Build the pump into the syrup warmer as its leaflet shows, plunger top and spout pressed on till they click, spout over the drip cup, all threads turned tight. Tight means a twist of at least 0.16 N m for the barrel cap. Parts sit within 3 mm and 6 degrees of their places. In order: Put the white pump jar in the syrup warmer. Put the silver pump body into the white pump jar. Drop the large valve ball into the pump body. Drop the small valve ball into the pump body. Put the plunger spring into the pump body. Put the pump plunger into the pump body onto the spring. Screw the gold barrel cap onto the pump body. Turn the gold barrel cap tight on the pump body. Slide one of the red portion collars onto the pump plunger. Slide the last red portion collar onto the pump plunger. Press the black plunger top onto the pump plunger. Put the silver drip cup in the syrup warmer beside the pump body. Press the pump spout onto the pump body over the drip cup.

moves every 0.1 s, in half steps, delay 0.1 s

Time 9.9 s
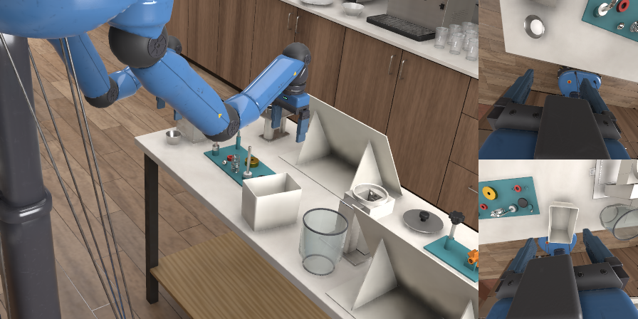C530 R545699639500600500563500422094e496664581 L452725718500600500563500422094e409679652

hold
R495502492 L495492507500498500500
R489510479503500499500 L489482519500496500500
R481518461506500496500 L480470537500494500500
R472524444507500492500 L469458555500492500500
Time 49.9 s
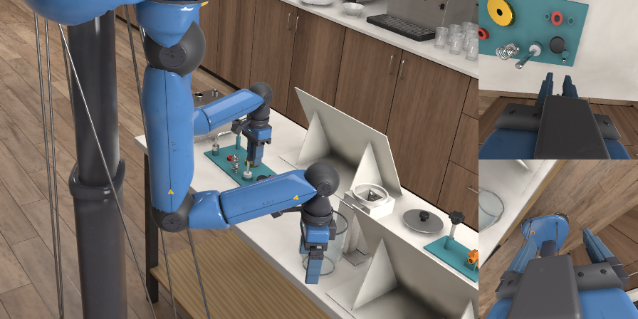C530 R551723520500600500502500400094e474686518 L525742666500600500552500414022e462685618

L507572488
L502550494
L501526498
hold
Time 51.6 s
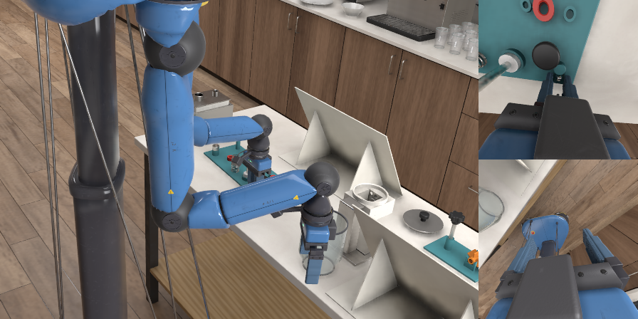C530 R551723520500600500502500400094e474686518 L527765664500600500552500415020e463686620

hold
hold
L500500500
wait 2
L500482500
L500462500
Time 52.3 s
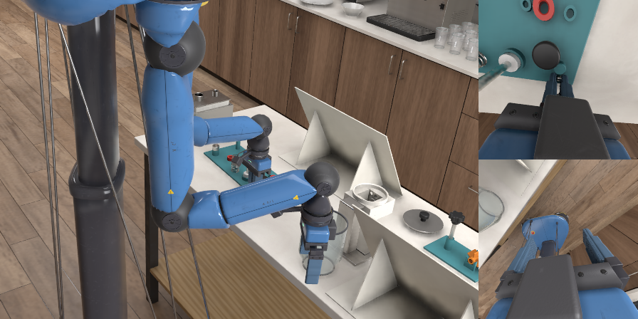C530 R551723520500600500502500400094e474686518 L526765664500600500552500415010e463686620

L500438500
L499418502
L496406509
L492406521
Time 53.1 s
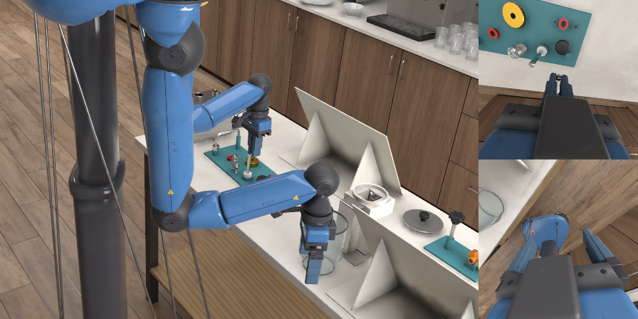C530 R551723520500600500502500400094e474686518 L523732675501600500557500418010e467686621

L468476597499482502500
L467480599501482503500
L467484599502484501500
L467484599502484501500
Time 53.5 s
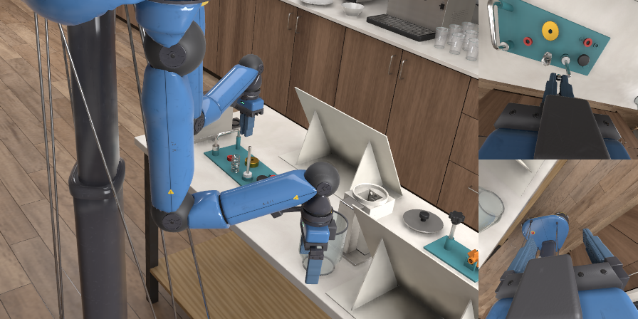C530 R551723520500600500502500400094e474686518 L517727694500600499566499425010e474686629

L467486599502484501500
L467488599502484501500
L467490599502482501500
L468492597500482500500
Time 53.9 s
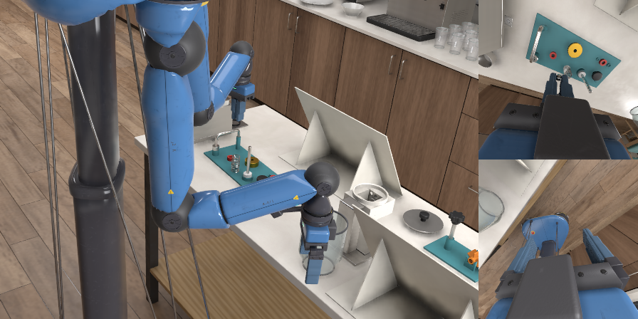C530 R551723520500600500502500400094e474686518 L509724718500600500576500435010e480683648

L465492598500484500500
L465492598502484501500
L468496597502484501500
L468498597502484501500
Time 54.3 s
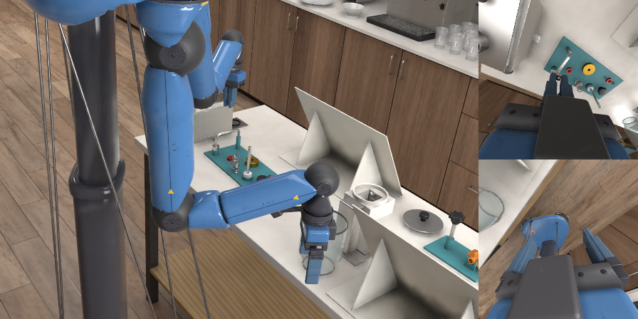C530 R551723520500600500502500400094e474686518 L502723737501600499583499444010e481678662

L468498597502482501500
L468498597502482501500
L469500593502484501500
L471500583502486501500
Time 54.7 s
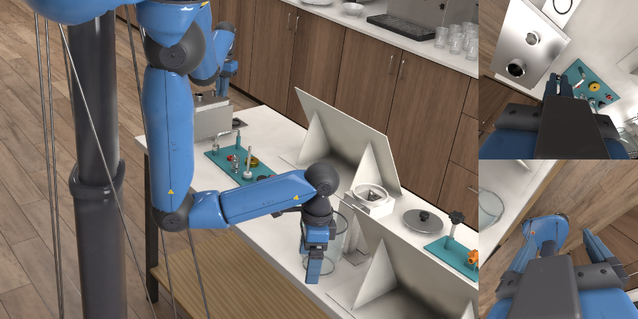C530 R551723520500600500502500400094e474686518 L495723759500600499590500456010e481667681

L478500564502490501500
L486500544503492499500
L494500521
L500498506500500500500
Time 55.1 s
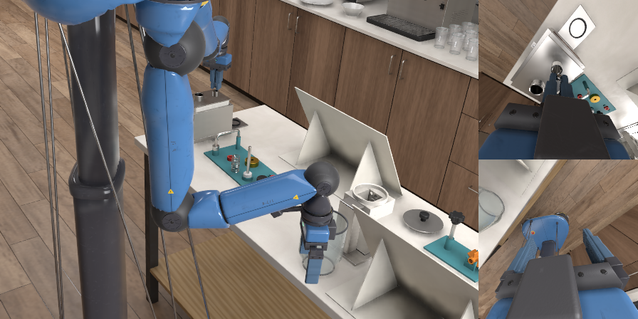C530 R551723520500600500502500400094e474686518 L490723774500600500593500464010e480653696

hold
hold
L499508497
L498514499
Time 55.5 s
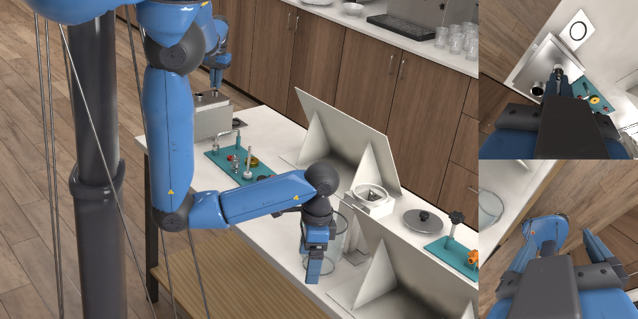C530 R551723520500600500502500400094e474686518 L490723775500600500593500464010e480652696

L498516499
L498510499500500500515
L498506499
hold
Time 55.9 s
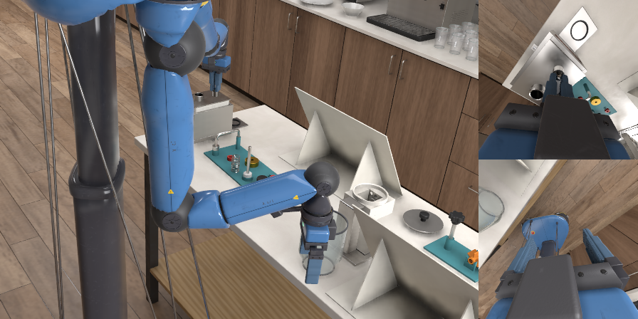C530 R551723520500600500502500400094e474686518 L489726774500600500593500464010e480652697

hold
hold
hold
hold
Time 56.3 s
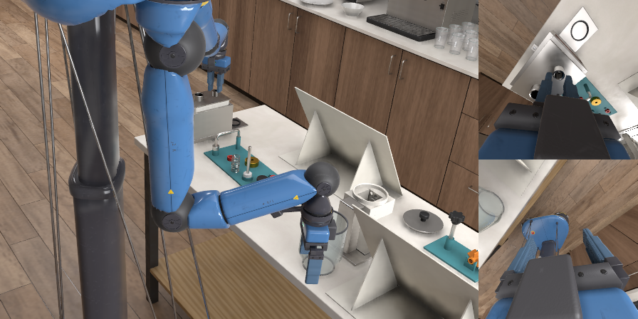C530 R551723520500600500502500400094e474686518 L489726775500600500593500464025e480652697

hold
hold
L501496498500500500519
L503488493
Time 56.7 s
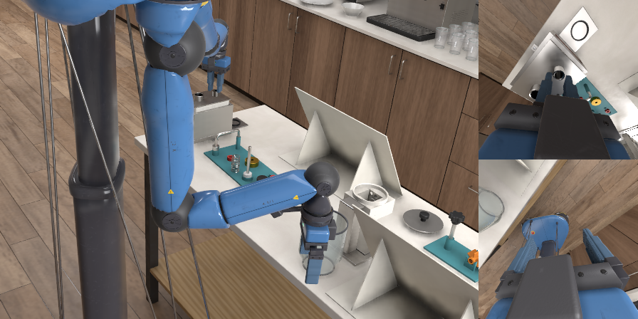C530 R551723520500600500502500400094e474686518 L489726775500600500593500464025e480652697

L506482479500498500500
L513492454500490500500
L520508429500484500500
L524522413500482500500
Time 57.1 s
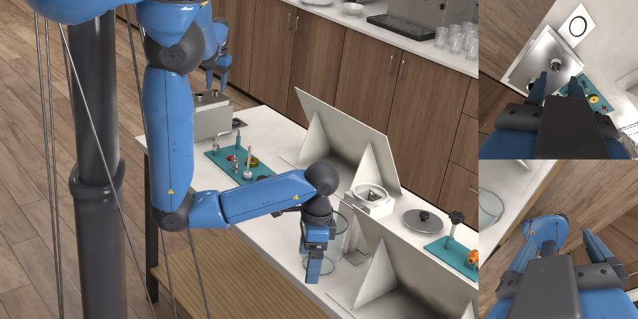C530 R551723520500600500502500400094e474686518 L491724769500600500594500467044e480659690

L527530405500482500500
L528532404500482500500
L527532405500480500500
L527532405498482499500
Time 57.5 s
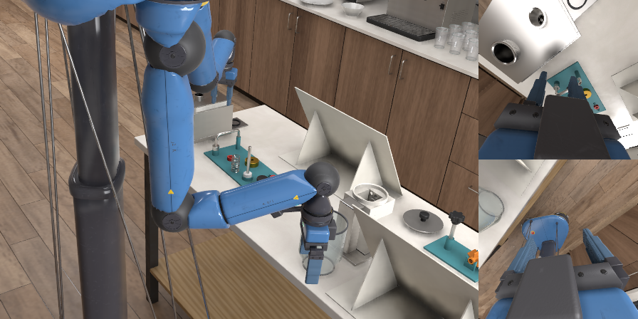C530 R551723520500600500502500400094e474686518 L497729749500600501598500480044e481674670

L527530405498482499500
L527530405498482499500
L527530405500482500500
L527530405500482500500
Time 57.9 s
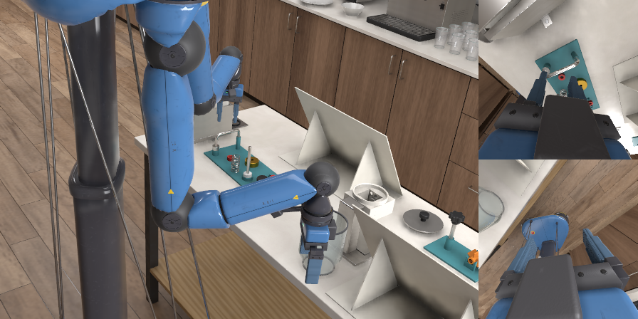C530 R551723520500600500502500400094e474686518 L503736728500600500600500495044e479682651

L526530407498482499500
L524530413498482499500
L522526419500484500500
L518520436500488500500
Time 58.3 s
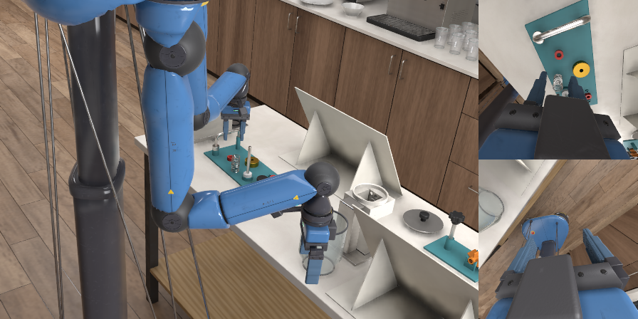C530 R551723520500600500502500400094e474686518 L509743707500600500600500509044e475686635

L512514457498492499500
L506508479
hold
hold
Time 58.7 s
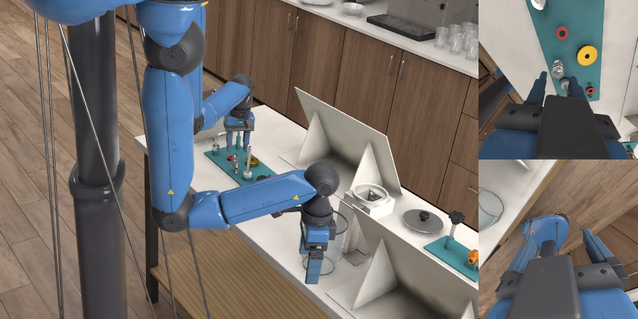C530 R551723520500600500502500400094e474686518 L511746697500600500599500516044e472686627

hold
hold
L497512501
L497526501
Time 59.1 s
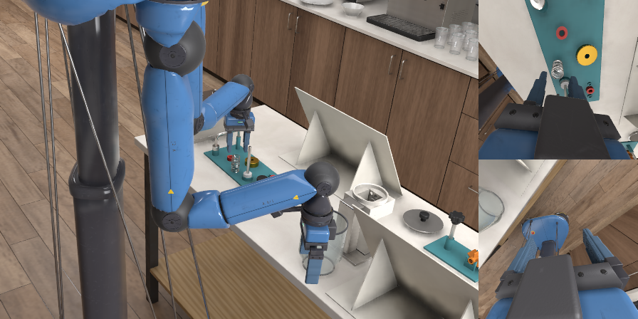C530 R551723520500600500502500400094e474686518 L511746697500600500599500515044e472686627

L497534501
L497538501
L500532500
L500522500
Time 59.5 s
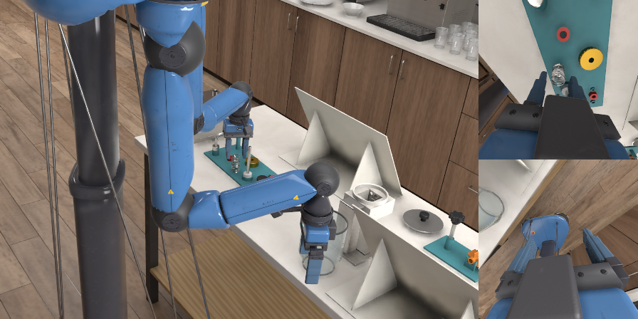C530 R551723520500600500502500400094e474686518 L511754697500600500599500515044e473686628

L500512500
hold
hold
L500498500501500498460
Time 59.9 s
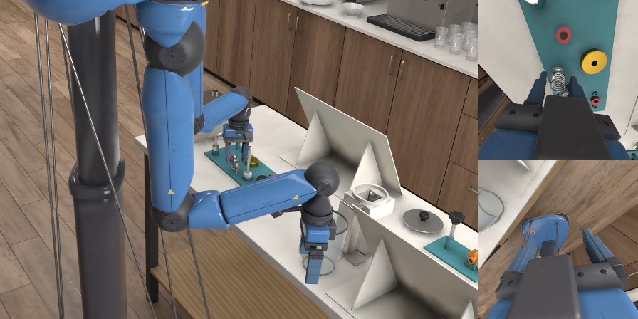C530 R551723520500600500502500400094e474686518 L511757697500600500599500515044e473686628

L500498500501500498460
L500500500500500500460
L500500500
L500500500500500500464
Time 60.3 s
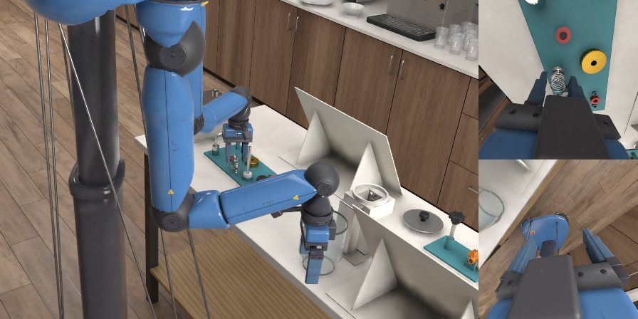C530 R551723520500600500502500400094e474686518 L511757697500600500599500515029e473686628

hold
hold
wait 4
L500482500
L499464504
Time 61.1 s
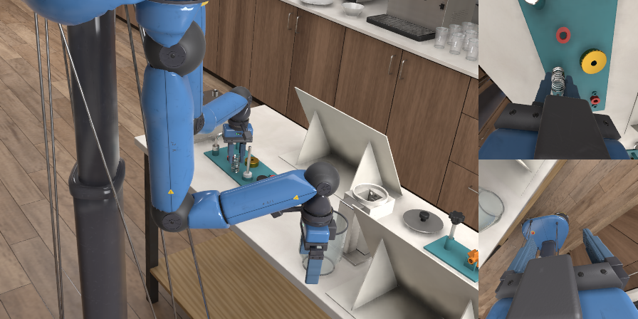C530 R551723520500600500502500400094e474686518 L511755697500600500599500515027e472686628

L488450521500496500500
L478440541500492500500
L470438557499488502500
L464442568499484502500
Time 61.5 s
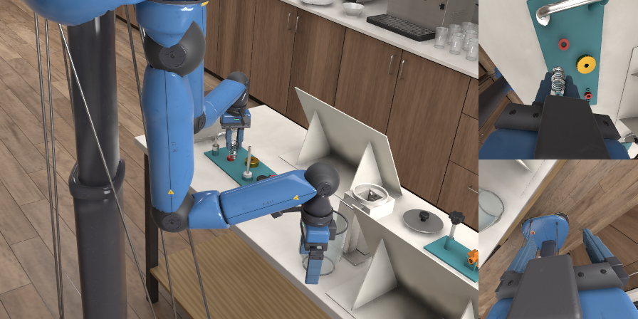C530 R551723520500600500502500400094e474686518 L508745704501600500598499519027e473686630

L461444575500482500500
L459444574500482500500
L459446574499482502500
L458450576501484503500
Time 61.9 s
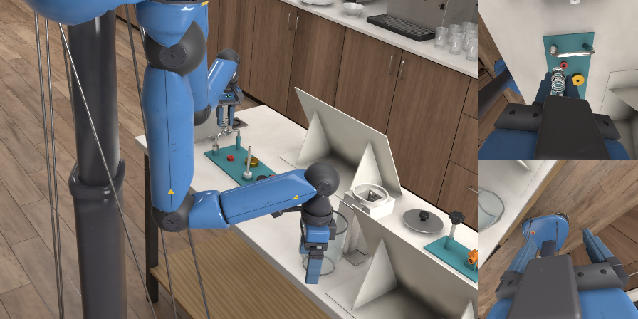C530 R551723520500600500502500400094e474686518 L498731722500600500594500534027e477684646

L458452578502484501500
L458454578500482500500
L458456578500482500500
L457458580500482500500
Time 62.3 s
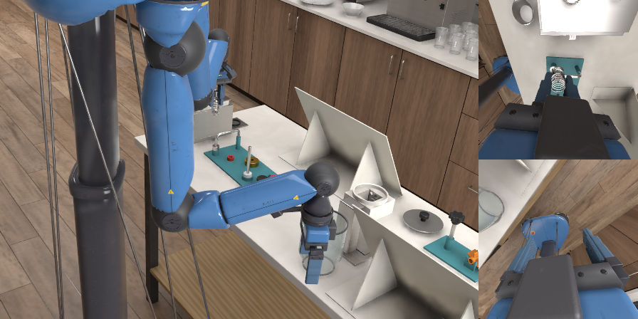C530 R551723520500600500502500400094e474686518 L489721738500600500589500545027e477680658

L456460582500482500500
L456464582502482501500
L458472578502482501500
L463484569502482501500
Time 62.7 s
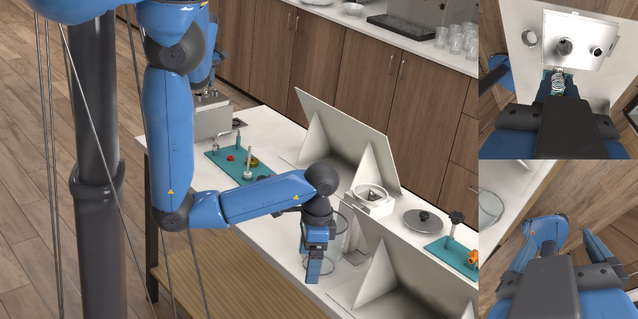C530 R551723520500600500502500400094e474686518 L480713756500600500582500557027e475671676

L475502548502488501500
L486516527
L494512511
L499502502
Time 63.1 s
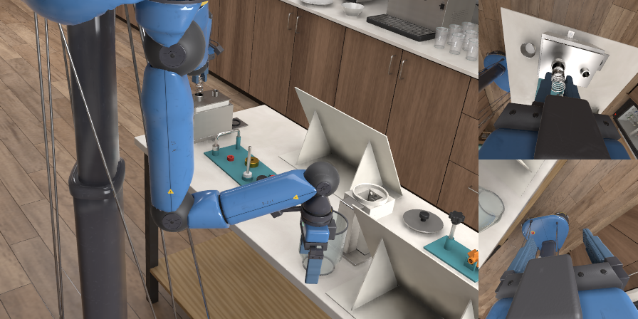C530 R551723520500600500502500400094e474686518 L475715765500600500578500563027e473664685

hold
hold
L500512500
L500522500
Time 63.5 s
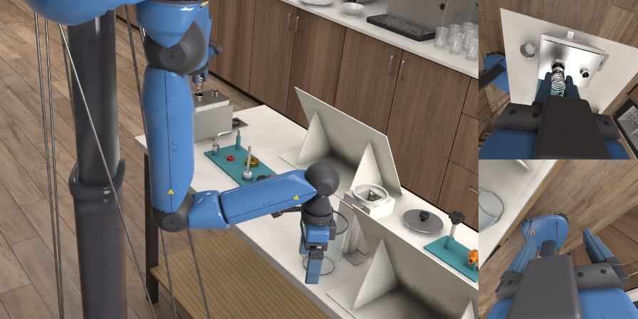C530 R551723520500600500502500400094e474686518 L475715765500600501578499563027e473664686

L501522498
L501522498
L500528500
L500534500
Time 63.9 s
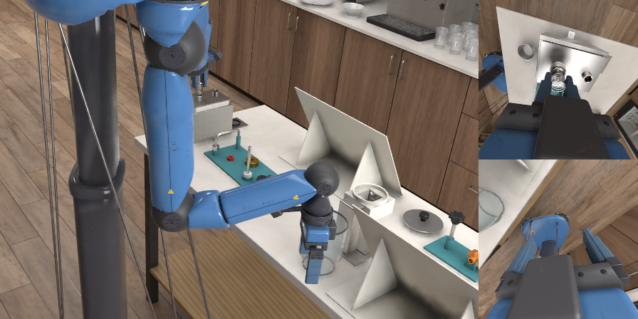C530 R551723520500600500502500400094e474686518 L475720765500600501578500563027e473664685

L500528500500500500500
L500520500500500500513
L500510500
hold
